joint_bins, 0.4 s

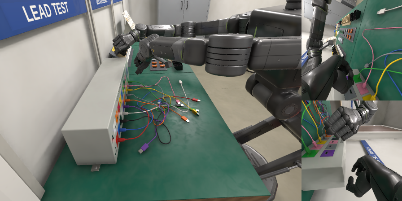R joints 82 40 -70 59 144 -39 -122, 734 -198 173, 80 29 -52, -9 92 38, 6, tips 17 31 106, 18 62 108, 6 43 74, -10 40 66, -21 39 59. L joints 98 8 -100 66 110 -36 -68, 613 -119 93, 54 -14 -83, 27 96 1, 0, tips 13 -43 108, 22 -39 98, 7 -43 74, -10 -40 66, -21 -39 59. Torso joints 221. Base. Camera 572 622 431, -2 -83 -56, -100 4 -2

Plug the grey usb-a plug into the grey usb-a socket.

128 128 128 128 128 128 128 16 128 128 128 128 128 128 128 128 128 128 128 128 128 128 128 113 108 155 85 156 73 64 0 128 128 128 128 128 128 128 128 128 128 128 128 128 128 128 128 128 128 128
